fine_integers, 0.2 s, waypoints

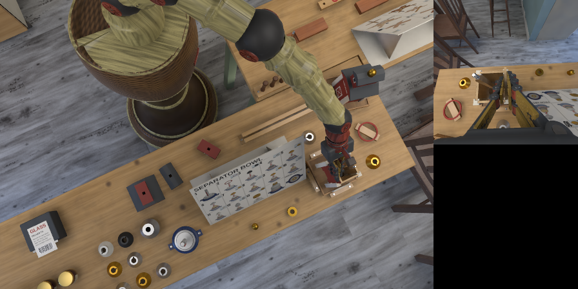R 772 -274 196, 35 -45 -82, -78 -62 1, 5. Base. Camera 385 -429 1511, -3 12 -99, 97 24 0
77223,-27384,19638,24905,-12039,7812,506,0,0,0

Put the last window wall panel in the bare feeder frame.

77201,-27301,16067,24914,-12024,7886,4,12,6,0
